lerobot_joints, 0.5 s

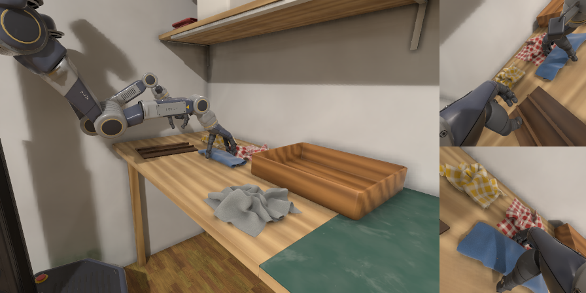R joints -31 46 36 54 -21 -59 -7, 653 -59 779, -4 0 -100, 99 15 -4, 96, tips 15 -9 124, 21 102 125, 4 103 126, -13 103 122, -27 99 105. L joints 6 27 -10 96 7 -85 -2, 553 171 868, 0 -1 -100, -99 13 -1, 30, tips 15 -24 124, 24 -69 126, 7 -69 125, -10 -40 66, -22 -39 59. Torso joints 554. Base. Camera 226 -893 1070, 44 86 -27, 89 -46 1
{"right_j1.pos": -30.8, "right_j2.pos": 46.3, "right_j3.pos": 35.9, "right_j4.pos": 53.6, "right_j5.pos": -21.1, "right_j6.pos": -59.0, "right_j7.pos": -6.9, "right_grip.pos": 100, "right_thumb_x.pos": 14.9, "right_thumb_y.pos": -8.6, "right_thumb_z.pos": 124.0, "right_index_x.pos": 21.0, "right_index_y.pos": 102.1, "right_index_z.pos": 125.2, "right_middle_x.pos": 3.9, "right_middle_y.pos": 103.3, "right_middle_z.pos": 125.9, "right_ring_x.pos": -12.6, "right_ring_y.pos": 102.8, "right_ring_z.pos": 121.9, "right_little_x.pos": -27.4, "right_little_y.pos": 99.2, "right_little_z.pos": 105.0, "left_j1.pos": 6.0, "left_j2.pos": 26.9, "left_j3.pos": -9.6, "left_j4.pos": 96.0, "left_j5.pos": 6.8, "left_j6.pos": -85.0, "left_j7.pos": -1.8, "left_grip.pos": 31, "left_thumb_x.pos": 14.8, "left_thumb_y.pos": -24.4, "left_thumb_z.pos": 124.4, "left_index_x.pos": 23.7, "left_index_y.pos": -69.1, "left_index_z.pos": 125.5, "left_middle_x.pos": 6.5, "left_middle_y.pos": -69.3, "left_middle_z.pos": 125.0, "left_ring_x.pos": -9.8, "left_ring_y.pos": -40.4, "left_ring_z.pos": 66.1, "left_little_x.pos": -21.7, "left_little_y.pos": -39.3, "left_little_z.pos": 59.2, "t1.pos": 554.4, "forward.pos": 0.0, "left.pos": 0.0, "turn_left.pos": 0.0}

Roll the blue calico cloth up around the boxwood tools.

{"right_j1.pos": -26.6, "right_j2.pos": 53.9, "right_j3.pos": 34.6, "right_j4.pos": 43.1, "right_j5.pos": -24.8, "right_j6.pos": -63.2, "right_j7.pos": -5.2, "right_grip.pos": 100, "right_thumb_x.pos": 15.0, "right_thumb_y.pos": -12.0, "right_thumb_z.pos": 123.6, "right_index_x.pos": 21.0, "right_index_y.pos": 106.1, "right_index_z.pos": 124.3, "right_middle_x.pos": 3.9, "right_middle_y.pos": 108.8, "right_middle_z.pos": 125.1, "right_ring_x.pos": -12.6, "right_ring_y.pos": 107.0, "right_ring_z.pos": 121.9, "right_little_x.pos": -27.6, "right_little_y.pos": 104.2, "right_little_z.pos": 102.6, "left_j1.pos": 6.0, "left_j2.pos": 26.9, "left_j3.pos": -9.6, "left_j4.pos": 96.0, "left_j5.pos": 6.8, "left_j6.pos": -85.0, "left_j7.pos": -1.8, "left_grip.pos": 31, "left_thumb_x.pos": 15.0, "left_thumb_y.pos": -24.1, "left_thumb_z.pos": 124.4, "left_index_x.pos": 23.7, "left_index_y.pos": -69.1, "left_index_z.pos": 125.5, "left_middle_x.pos": 6.5, "left_middle_y.pos": -69.4, "left_middle_z.pos": 125.0, "left_ring_x.pos": -9.8, "left_ring_y.pos": -40.4, "left_ring_z.pos": 66.2, "left_little_x.pos": -21.4, "left_little_y.pos": -39.4, "left_little_z.pos": 58.7, "t1.pos": 554.3, "forward.pos": 0.0, "left.pos": 0.0, "turn_left.pos": 0.0}
